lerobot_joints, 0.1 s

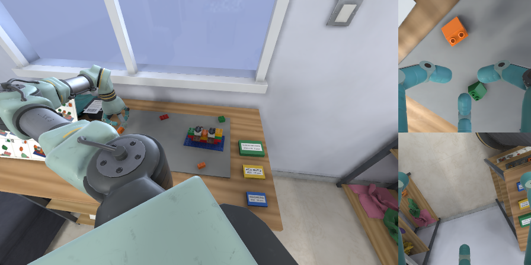R joints 113 35 -80 105 -116 136 114, 425 -153 382, 0 0 -100, 0 100 0, 142, tips 0 -82 147, 71 41 147, -71 41 147. L joints 91 124 -105 80 -115 91 -30, 32 745 84, 0 -1 -100, 75 66 0, 36, tips 0 26 133, 22 -13 132, -23 -13 133. Torso joints 335. Base. Head 59 46. Camera 64 72 610, 35 60 -72, 86 -51 0
{"right_j1.pos": 112.7, "right_j2.pos": 35.0, "right_j3.pos": -79.5, "right_j4.pos": 104.5, "right_j5.pos": -116.3, "right_j6.pos": 136.3, "right_j7.pos": 113.8, "right_grip.pos": 100, "right_thumb_x.pos": 0.0, "right_thumb_y.pos": -81.8, "right_thumb_z.pos": 146.7, "right_index_x.pos": 70.7, "right_index_y.pos": 40.8, "right_index_z.pos": 146.7, "right_middle_x.pos": -70.7, "right_middle_y.pos": 40.8, "right_middle_z.pos": 146.7, "left_j1.pos": 91.3, "left_j2.pos": 124.4, "left_j3.pos": -104.9, "left_j4.pos": 80.1, "left_j5.pos": -114.9, "left_j6.pos": 90.9, "left_j7.pos": -30.3, "left_grip.pos": 25, "left_thumb_x.pos": 0.0, "left_thumb_y.pos": 25.7, "left_thumb_z.pos": 132.5, "left_index_x.pos": 22.1, "left_index_y.pos": -12.8, "left_index_z.pos": 132.3, "left_middle_x.pos": -22.6, "left_middle_y.pos": -13.0, "left_middle_z.pos": 132.5, "t1.pos": 334.7, "forward.pos": 0.0, "left.pos": 0.0, "turn_left.pos": 0.0, "pan.pos": 59.3, "tilt.pos": 46.0}

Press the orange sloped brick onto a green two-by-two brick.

{"right_j1.pos": 112.8, "right_j2.pos": 34.9, "right_j3.pos": -79.6, "right_j4.pos": 104.4, "right_j5.pos": -116.3, "right_j6.pos": 136.3, "right_j7.pos": 113.7, "right_grip.pos": 100, "right_thumb_x.pos": 0.0, "right_thumb_y.pos": -81.8, "right_thumb_z.pos": 146.7, "right_index_x.pos": 70.7, "right_index_y.pos": 40.8, "right_index_z.pos": 146.8, "right_middle_x.pos": -70.7, "right_middle_y.pos": 40.8, "right_middle_z.pos": 146.8, "left_j1.pos": 93.8, "left_j2.pos": 124.3, "left_j3.pos": -107.3, "left_j4.pos": 72.1, "left_j5.pos": -114.7, "left_j6.pos": 90.7, "left_j7.pos": -33.8, "left_grip.pos": 25, "left_thumb_x.pos": 0.0, "left_thumb_y.pos": 25.4, "left_thumb_z.pos": 132.4, "left_index_x.pos": 22.1, "left_index_y.pos": -13.0, "left_index_z.pos": 132.2, "left_middle_x.pos": -22.6, "left_middle_y.pos": -13.2, "left_middle_z.pos": 132.4, "t1.pos": 334.4, "forward.pos": 0.0, "left.pos": 0.0, "turn_left.pos": 0.0, "pan.pos": 59.3, "tilt.pos": 46.0}
